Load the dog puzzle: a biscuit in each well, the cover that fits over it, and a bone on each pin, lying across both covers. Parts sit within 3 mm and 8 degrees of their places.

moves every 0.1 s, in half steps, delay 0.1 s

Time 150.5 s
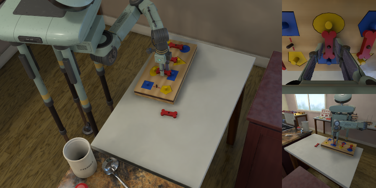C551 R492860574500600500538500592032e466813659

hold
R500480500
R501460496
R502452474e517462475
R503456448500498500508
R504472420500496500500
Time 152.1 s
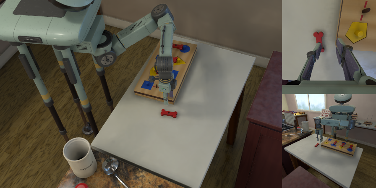C551 R495857521500600501532500595040e497801611

R501534468
R502520487497500499500
R501508497
hold
hold
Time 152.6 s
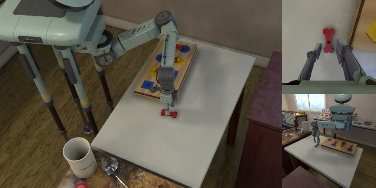C551 R496863513500600500530500595040e499804603

R500522500
R498540501e504512501
R498540501
R500526500500500500472
R500514500
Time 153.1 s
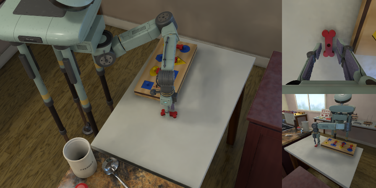C551 R495869514500600500531500595040e500806604

R500506500
hold
hold
hold
R500480500
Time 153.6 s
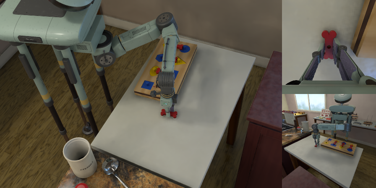C551 R495871514500600500531500595020e500807604

R497458503
R492440520
R488432538500502500500e479466537
R477436563500504500500e472470560
R469446581500506500500e468482577
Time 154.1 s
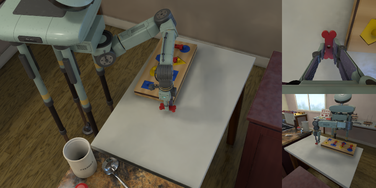C551 R494860517500600500531500595020e498802608

R465460593501506502500e461492590
R465474595501506502500
R466486590503506501500
R469496581503506501500
R479508560
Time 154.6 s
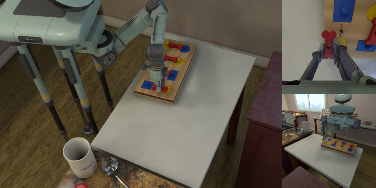C551 R485850540501600499536501593020e488801630

R487516541501504502500
R492514520
hold
R500500500
hold
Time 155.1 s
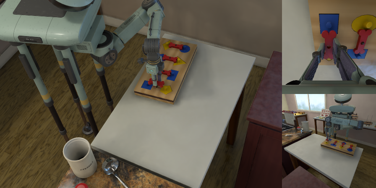C551 R482852550500600500539500592020e484805639

R500500500
R500508500
R500514500
R502522499
R500524500
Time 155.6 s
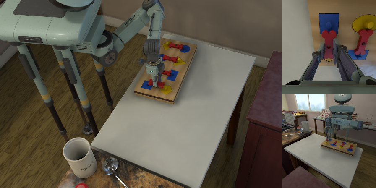C551 R482854550500600500539500592020e484806639

R500524500e499502503
R501520502e497500503
R501514502e499502498
R500506500500500500512
hold
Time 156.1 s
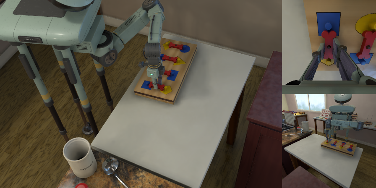C551 R482859550500600500539500592020e484807640

hold
hold
hold
hold
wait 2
R500484500
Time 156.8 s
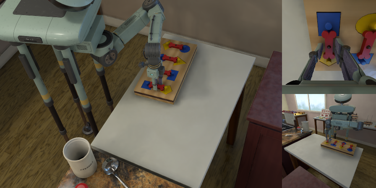C551 R482859550500600500539500592032e484807640

R500464500
R498444501
R491434503500500500540
R472432510500500500540
R452432519502500499540
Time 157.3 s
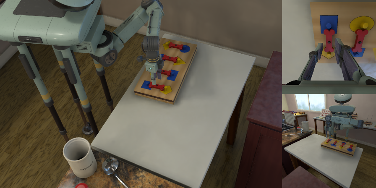C551 R481847550500600500539500592034e483803639

R439438526502500499540
R433444527501500502540e468470518
R435454527501500502540
R443464524501500502540
R453482518501500502540
